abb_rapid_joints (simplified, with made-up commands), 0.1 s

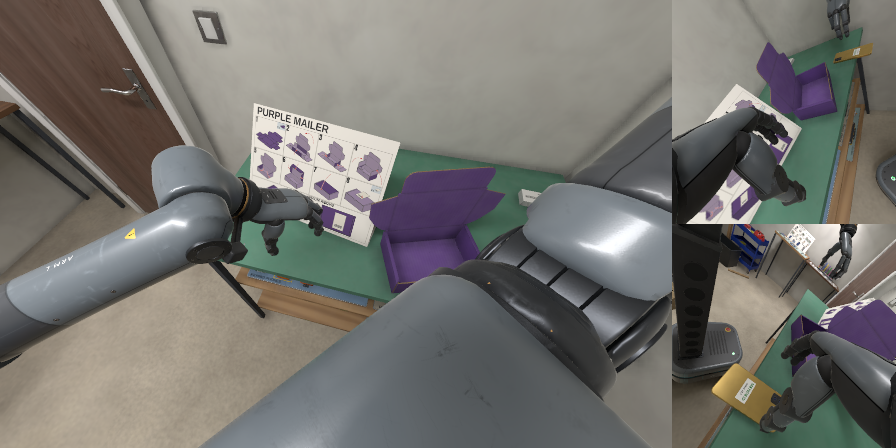R joints -16 130 -114 118 43 70 -19, -41 -502 129, -2 0 -100, 75 66 -2, 87, tips 17 -5 124, 28 98 125, 6 99 124, -13 40 66. L joints 63 38 -64 130 70 -65 10, 363 -121 226, 1 1 -100, 0 100 1, 74, tips 17 -1 124, 28 -92 125, 6 -92 125, -17 -92 121. Torso joints 741. Base. Head -35 55. Camera 109 -41 635, 47 -33 -82, -57 -82 0
T_ROB_R: MoveAbsJ [-15.5,130.1,-114.1,118.5,43.0,70.2,-18.6], v10, fine, tool0;
T_ROB_R: g_MoveTo 87.0;
T_ROB_R: Set_thumb [16.6,-4.8,123.7];
T_ROB_R: Set_index [28.3,98.4,124.8];
T_ROB_R: Set_middle [5.6,98.9,124.2];
T_ROB_R: Set_ring [-13.1,39.9,66.3];
T_ROB_L: MoveAbsJ [63.0,37.8,-63.6,129.6,69.6,-64.9,10.0], v10, fine, tool0;
T_ROB_L: g_MoveTo 74.4;
T_ROB_L: Set_thumb [17.0,-1.4,123.6];
T_ROB_L: Set_index [27.7,-92.4,125.1];
T_ROB_L: Set_middle [5.6,-92.1,124.5];
T_ROB_L: Set_ring [-16.7,-92.4,120.8];
Set_torso [740.7];
Set_base [0.0,0.0,0.0];
Set_head [-34.9,55.0];

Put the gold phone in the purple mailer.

T_ROB_R: MoveAbsJ [-15.4,130.4,-113.7,118.7,42.8,69.8,-18.3], v20, fine, tool0;
T_ROB_R: g_MoveTo 86.9;
T_ROB_R: Set_thumb [16.8,-4.8,123.7];
T_ROB_R: Set_index [28.2,98.5,124.8];
T_ROB_R: Set_middle [5.6,98.7,124.3];
T_ROB_R: Set_ring [-13.2,39.9,66.4];
T_ROB_L: MoveAbsJ [63.2,37.4,-63.7,129.2,69.9,-64.8,9.6], v40, fine, tool0;
T_ROB_L: g_MoveTo 74.6;
T_ROB_L: Set_thumb [17.1,-1.7,123.6];
T_ROB_L: Set_index [27.5,-91.8,125.1];
T_ROB_L: Set_middle [5.6,-91.8,124.5];
T_ROB_L: Set_ring [-16.3,-91.8,120.8];
Set_base [0.1,0.0,-0.6];
